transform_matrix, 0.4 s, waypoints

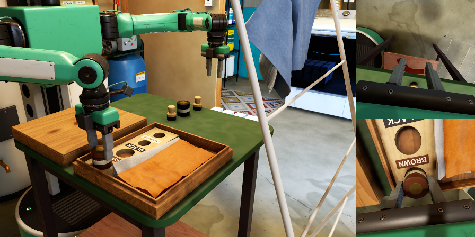R 669 -283 63, 0 0 -100, 100 0 0, 47. L 580 389 112, -1 0 -100, 100 1 -1, 40. Base. Camera 1243 -689 435, -58 72 -39, 78 62 -1
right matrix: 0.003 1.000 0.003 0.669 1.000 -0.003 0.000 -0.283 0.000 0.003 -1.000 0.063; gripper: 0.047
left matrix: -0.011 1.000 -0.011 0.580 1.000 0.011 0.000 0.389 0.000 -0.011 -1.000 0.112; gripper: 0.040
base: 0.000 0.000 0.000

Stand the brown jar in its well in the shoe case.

right matrix: 0.002 1.000 0.004 0.669 1.000 -0.002 0.000 -0.282 0.000 0.004 -1.000 0.053; gripper: 0.038
left matrix: -0.011 1.000 -0.011 0.580 1.000 0.011 -0.001 0.389 -0.001 -0.011 -1.000 0.112
